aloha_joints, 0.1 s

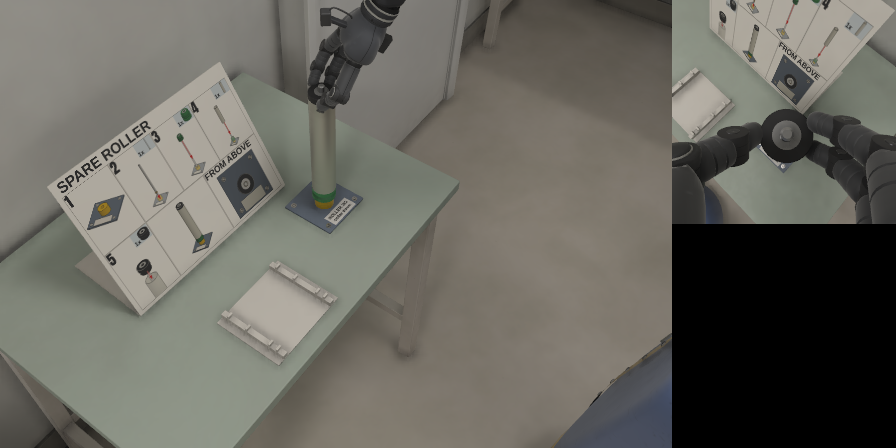R joints 137 13 -121 93 -35 31 -143, 822 175 312, 23 43 -87, 87 -49 -1, 39, tips 0 -30 176, 15 31 178, -15 31 177. Torso joints 425. Base. Camera -37 702 1170, 53 -34 -77, -54 -84 0
[2.394, 0.219, -2.119, 1.625, -0.615, 0.549, -2.499, 0.26, 0.000, -0.030, 0.176, 0.015, 0.031, 0.178, -0.015, 0.031, 0.177, 0.425, 0.000, 0.000, 0.000]

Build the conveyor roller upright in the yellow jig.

[2.402, 0.220, -2.116, 1.620, -0.620, 0.559, -2.500, 0.16, 0.000, -0.002, 0.164, 0.015, 0.007, 0.170, -0.015, 0.007, 0.170, 0.425, 0.000, 0.000, 0.000]
